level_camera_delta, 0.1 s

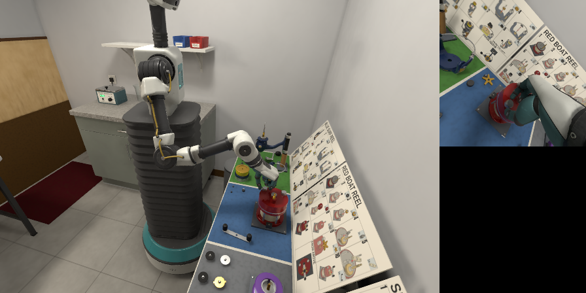R 200 572 650, 0 100 -1, 100 0 -6, 13, tips 15 27 124, 15 68 126, 6 43 71, -10 41 61, -22 39 56. Base. Camera 712, 1 51 86, 100 -2 0

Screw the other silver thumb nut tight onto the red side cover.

R499501500501446500501t500500500i500499500m500500502r500498503l501499503 B500500500
